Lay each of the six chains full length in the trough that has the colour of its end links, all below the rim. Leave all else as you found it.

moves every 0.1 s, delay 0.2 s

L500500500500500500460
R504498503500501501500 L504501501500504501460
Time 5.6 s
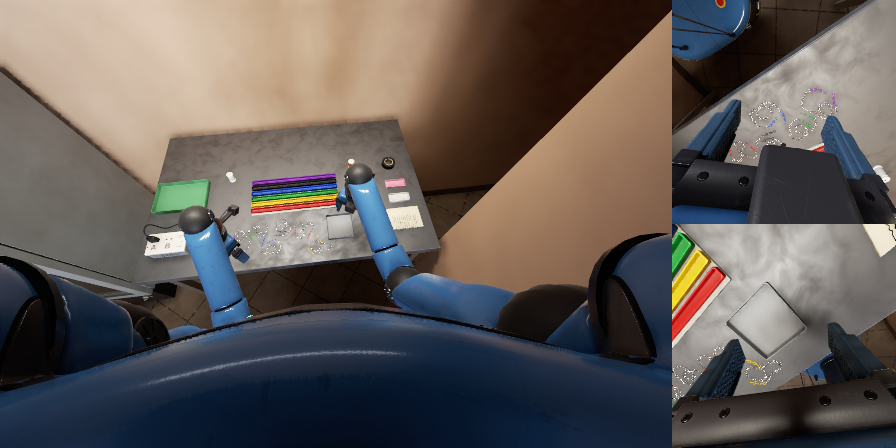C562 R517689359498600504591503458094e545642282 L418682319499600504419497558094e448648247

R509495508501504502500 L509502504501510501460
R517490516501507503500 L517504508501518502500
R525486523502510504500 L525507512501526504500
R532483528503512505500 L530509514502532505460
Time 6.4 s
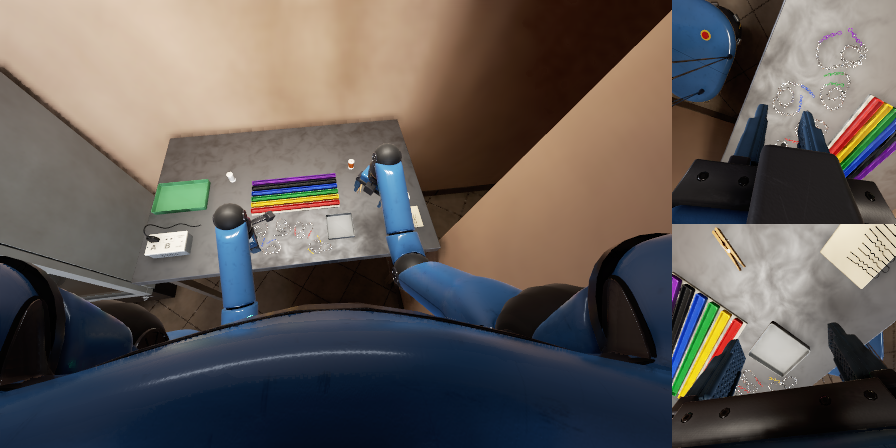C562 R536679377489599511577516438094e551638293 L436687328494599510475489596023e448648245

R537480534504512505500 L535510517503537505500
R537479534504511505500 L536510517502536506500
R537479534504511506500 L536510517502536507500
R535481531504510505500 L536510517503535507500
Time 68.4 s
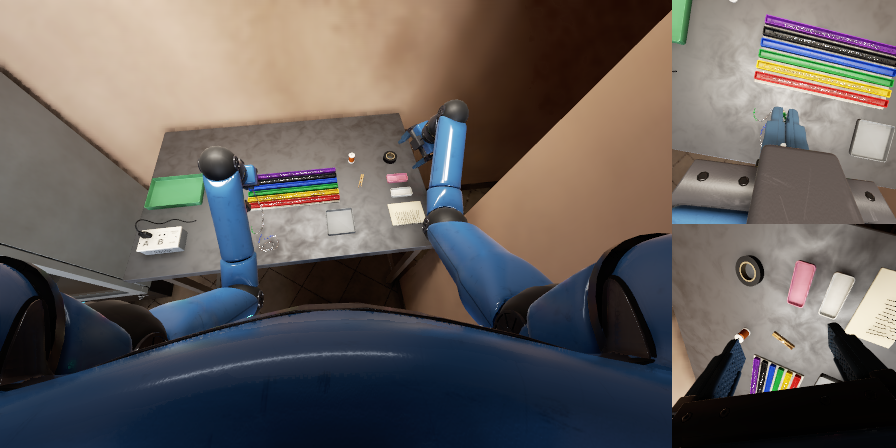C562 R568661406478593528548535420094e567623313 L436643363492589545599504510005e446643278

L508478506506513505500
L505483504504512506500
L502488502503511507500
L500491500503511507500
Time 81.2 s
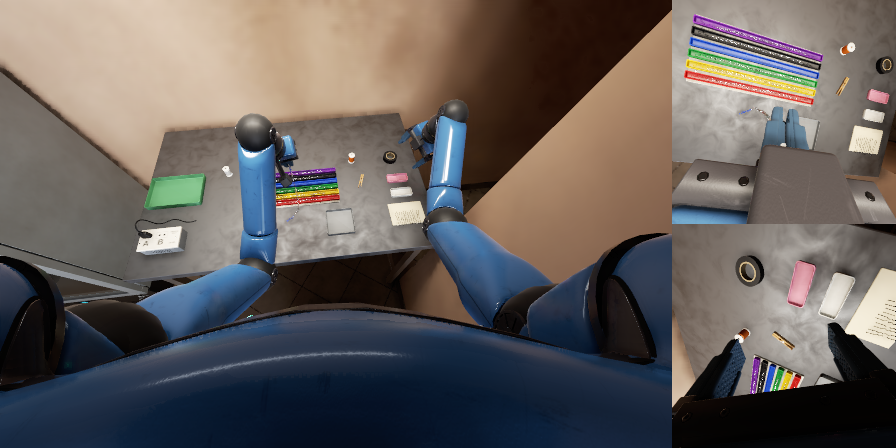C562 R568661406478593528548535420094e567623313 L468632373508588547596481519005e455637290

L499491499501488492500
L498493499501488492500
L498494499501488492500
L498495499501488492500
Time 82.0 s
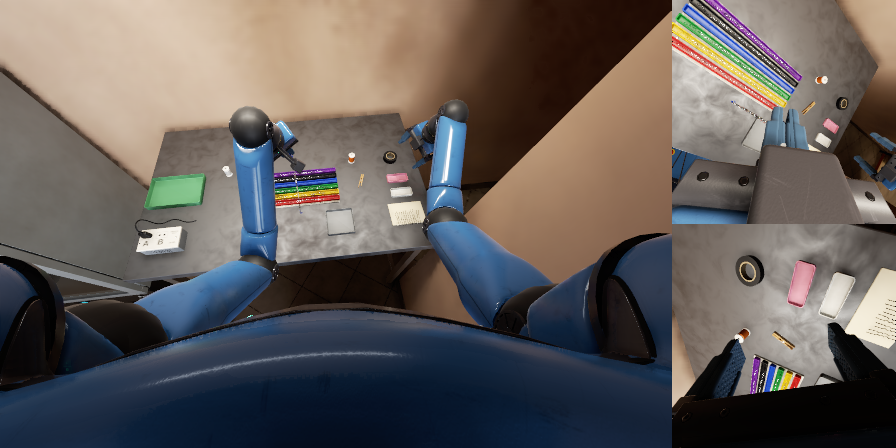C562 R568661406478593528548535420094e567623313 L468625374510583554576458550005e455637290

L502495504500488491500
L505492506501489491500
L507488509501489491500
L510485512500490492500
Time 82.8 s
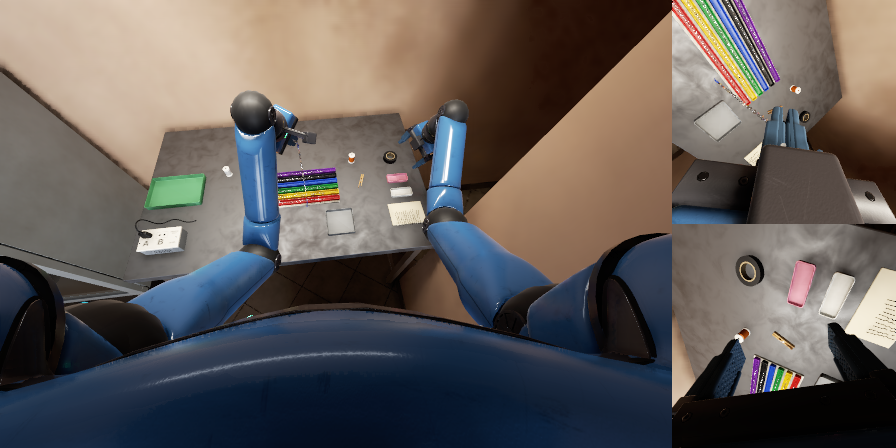C562 R568661406478593528548535420094e567623313 L472617381512582556541444572005e458631299

L520500526491490494500
L520501526491490495500
L520500525491490495500
L519500524491489496500
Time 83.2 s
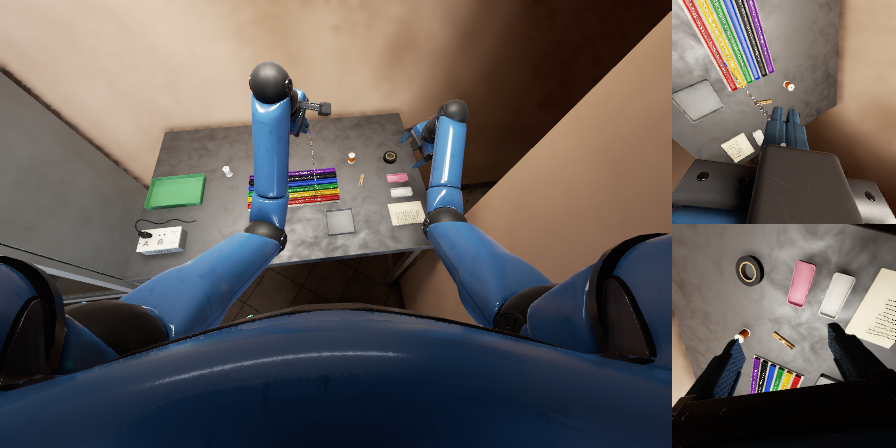C562 R568661406478593528548535420094e567623313 L481617392512588547524452584005e463621310

L518500522491489496500
L516500519492488497500
L513500516492488497500
L510502512494489497500
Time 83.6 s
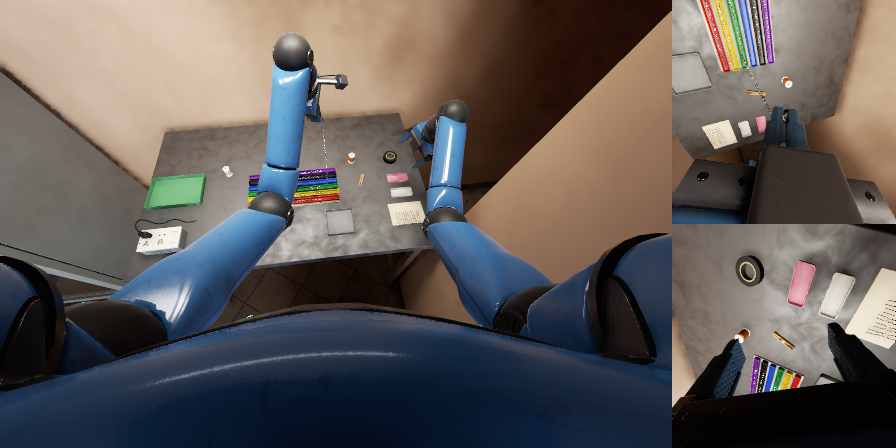C562 R568661406478593528548535420094e567623313 L489618402511593535507464593005e467608319

L508505509497490497500
L506508507499492498500
L504509505500495498500
L502505502500498499500
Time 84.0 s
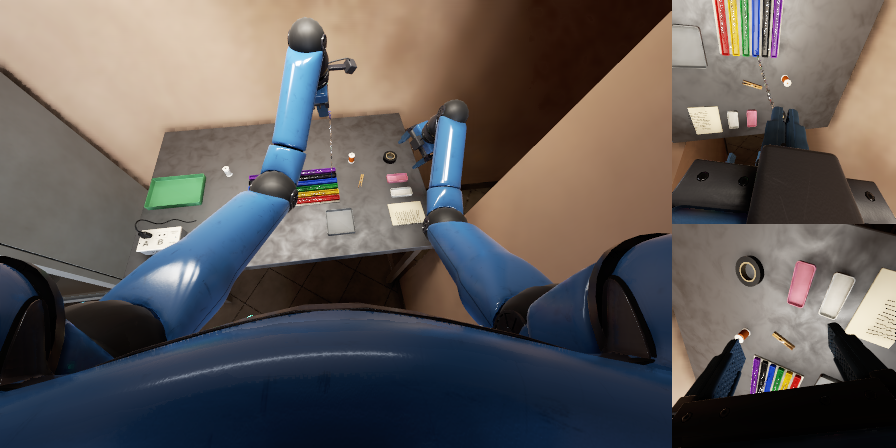C562 R568661406478593528548535420094e567623313 L493620408509595529490472595005e469602323

hold
hold
hold
L500500499
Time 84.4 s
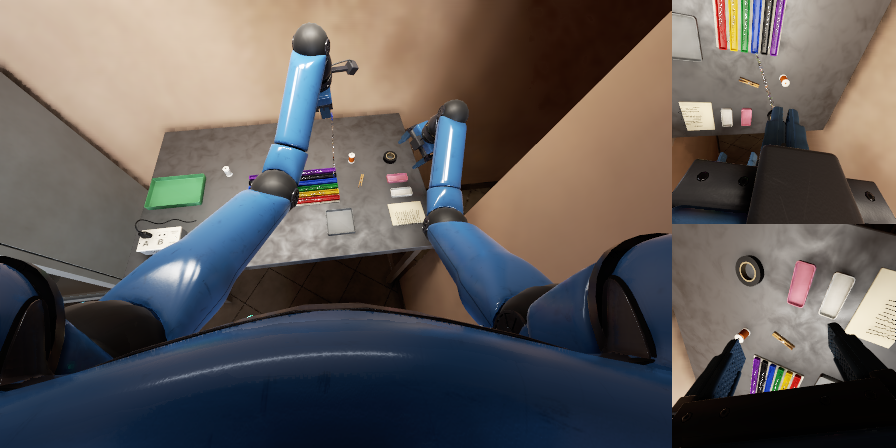C562 R568661406478593528548535420094e567623313 L494622409509595529486472595005e470602323

hold
hold
L498500500
L495502499
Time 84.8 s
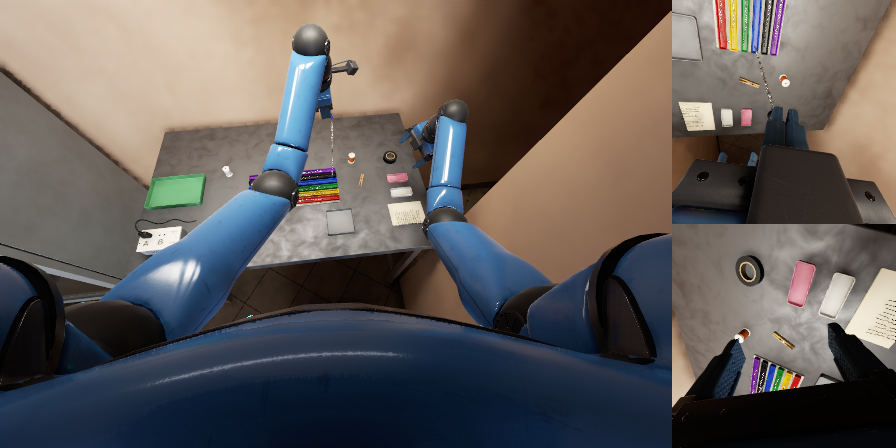C562 R568661406478593528548535420094e567623313 L494622409509595529486472595005e470602323

L492504499
L488507498
L484512498500500501500
L481516498
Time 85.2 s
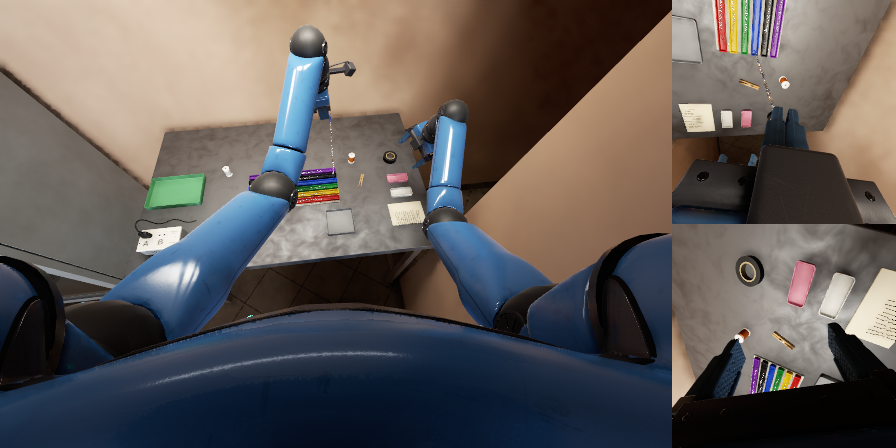C562 R568661406478593528548535420094e567623313 L492623408509595529486472595005e468604322

L477521497500499501500
L474526496500500502500
L469531496501500502500
L466534496501500502500
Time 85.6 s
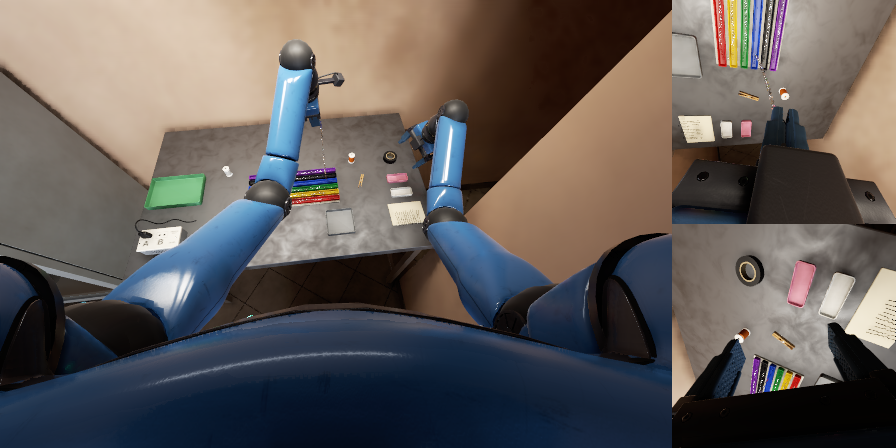C562 R568661406478593528548535420094e567623313 L483631407508595529486472595005e463611319

L464536495500499502500
L463537495500499502500
L463538495501500502500
L463537495501500502500
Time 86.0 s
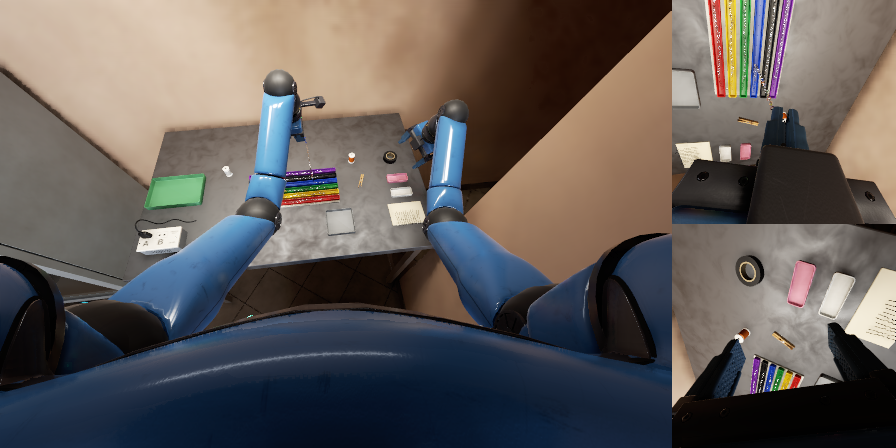C562 R568661406478593528548535420094e567623313 L468647405505595530487471595005e455620312

L462537495500499502500
L462537496500499502500
L462537496500500503500
L463537495500500503500
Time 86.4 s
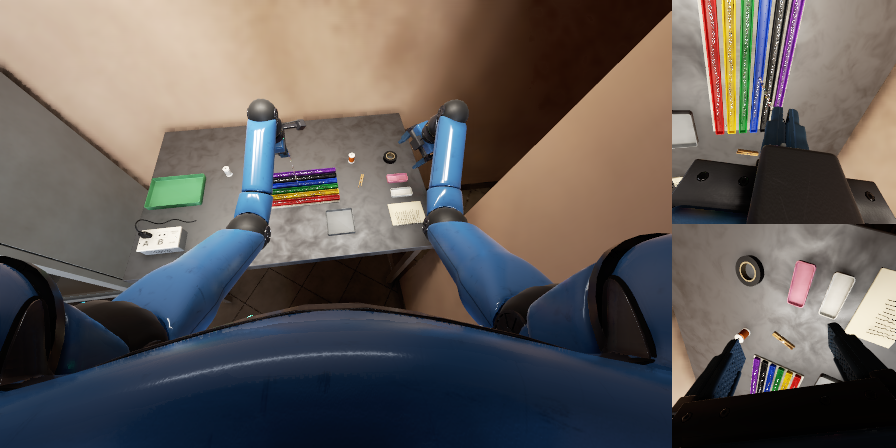C562 R568661406478593528548535420094e567623313 L451664403502595530487470595005e448625307

L463536495
L463536495501500502500
L463537495500499503500
L463536495500499503500
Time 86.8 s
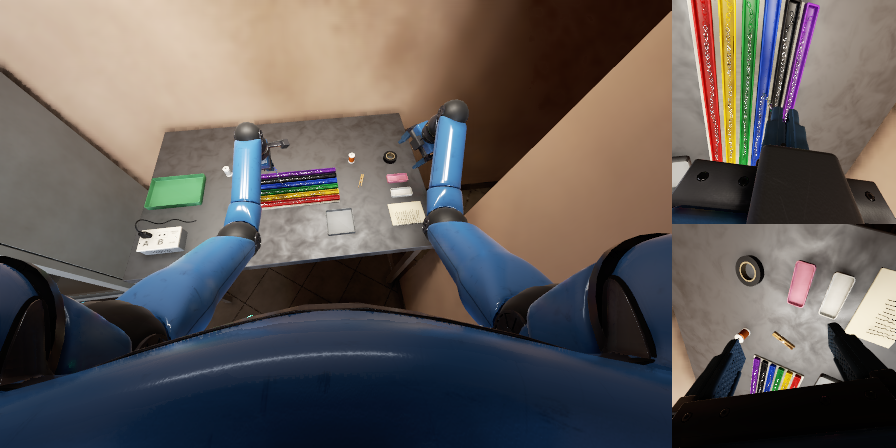C562 R568661406478593528548535420094e567623313 L434680401499595530488470595005e442628304

L466532495
L469528495500500502500
L476521496
L484514497
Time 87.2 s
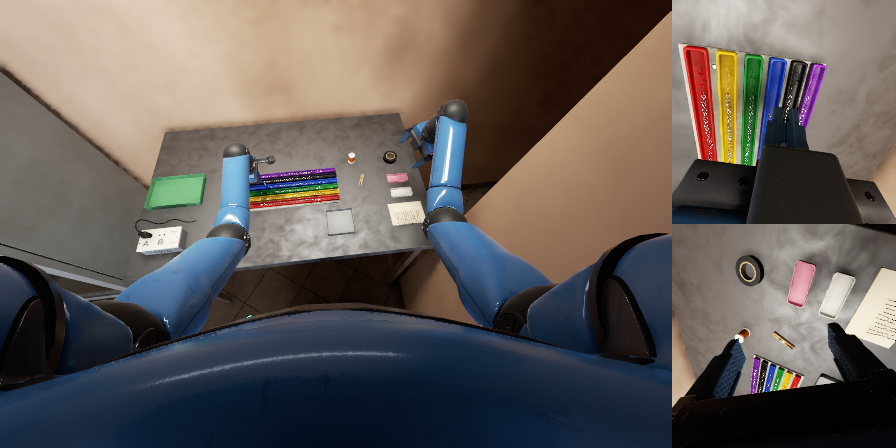C562 R568661406478593528548535420094e567623313 L420694399496595530488470595005e437627304

L491506498
L497501499500500501500
hold
hold
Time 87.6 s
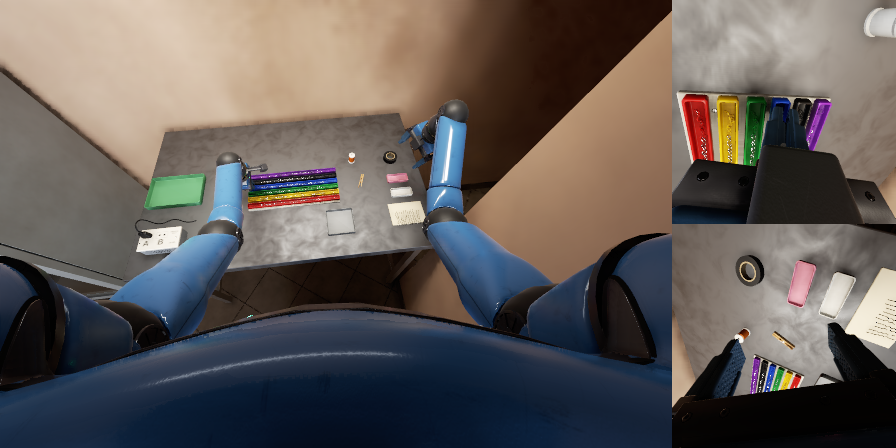C562 R568661406478593528548535420094e567623313 L412701398494595530489470595005e434625305

hold
hold
L500500500500500500510
L500500500500500500508
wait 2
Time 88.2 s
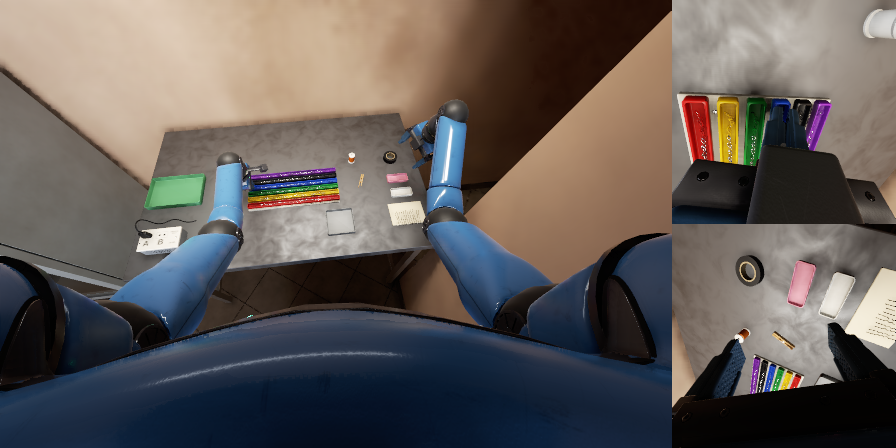C562 R568661406478593528548535420094e567623313 L412701398494595530489470595005e434625305

hold
hold
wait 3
L501491499500500500540
L503481499501500500540
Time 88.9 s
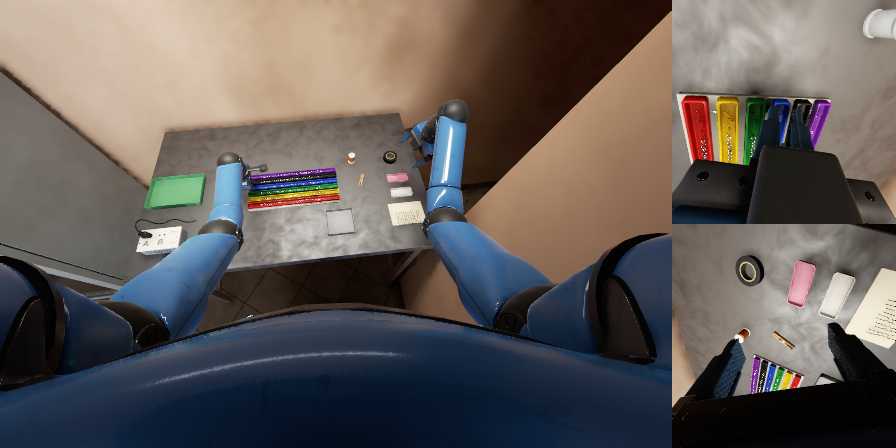C562 R568661406478593528548535420094e567623313 L412701398494595530489470595013e434625305

L506470498501501500540
L510462497500502500540
L516456496501503500536
L521453495501503500500
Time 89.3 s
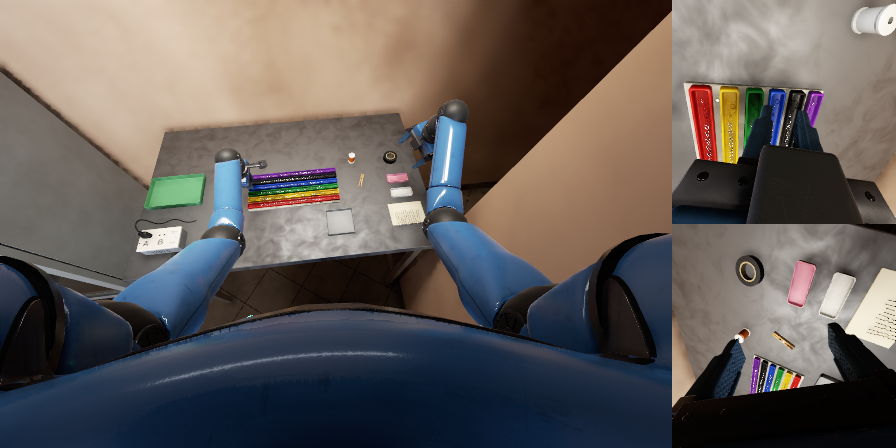C562 R568661406478593528548535420094e567623313 L414691397494595531490469594042e436629301

L525453494501504500500
L527456493500505500500
L526460494500505500500
L522464495501504500500
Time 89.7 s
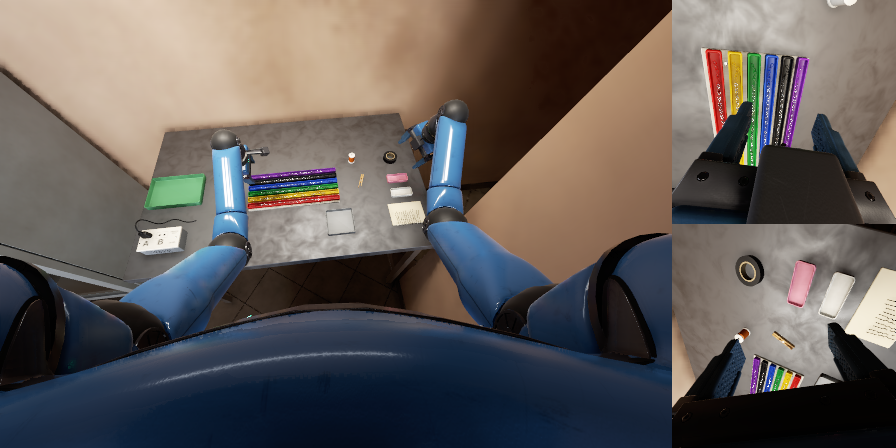C562 R568661406478593528548535420094e567623313 L424671395496594533495467594070e440632298

L516473496500503500500
L510483498500502500500
L505491500
hold
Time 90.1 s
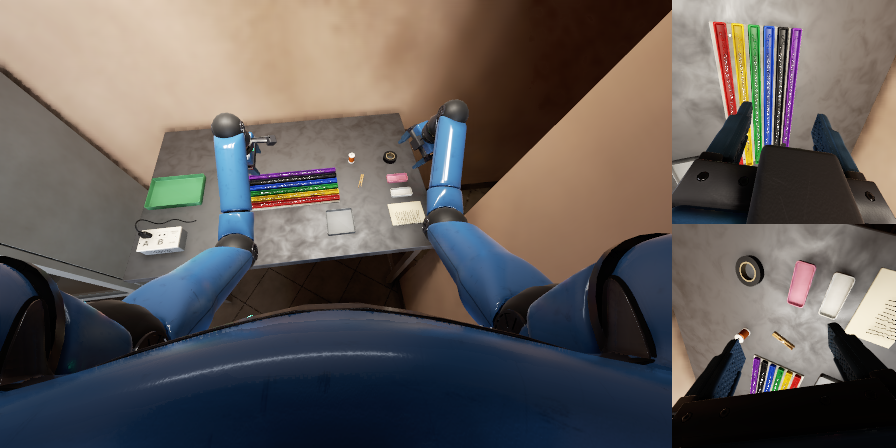C562 R568661406478593528548535420094e567623313 L432657393497594534501466594070e442631299

hold
hold
hold
hold
